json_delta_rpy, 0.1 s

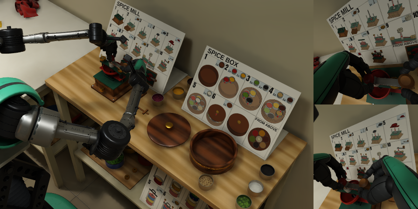R 592 -65 179, 0 88 -47, 100 -1 0, 10, tips 16 29 124, 16 64 125, 7 45 63, -10 43 56, -22 42 51. L 595 24 178, 0 1 -100, -87 -49 0, 19, tips 15 -29 125, 24 -63 125, 6 -63 124, -10 -40 66, -21 -39 59. Base. Camera -247 -970 1231, 52 45 -72, 66 -75 0

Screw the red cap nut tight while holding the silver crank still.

{"right": {"grip": 0.00}, "left": {"grip": 0.01, "thumb": {"thumb_x": 1.1, "thumb_y": -7.9, "thumb_z": -5.0}, "index": {"index_x": -0.6, "index_y": 4.2, "index_z": -2.8}, "middle": {"middle_x": 0.0, "middle_y": 4.0, "middle_z": -2.4}, "little": {"little_x": 0.2, "little_y": 0.0, "little_z": -1.4}}}
